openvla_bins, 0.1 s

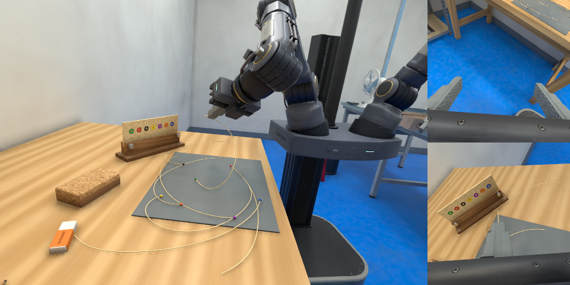R -1 -74 622, -53 28 80, 85 21 48, 0. L 638 -18 655, -74 65 -20, -54 -39 75, 110. Camera 1077, 7 -95 -31

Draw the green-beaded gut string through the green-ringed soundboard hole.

110 134 129 141 120 123 1 128 128 128 128 128 128 255
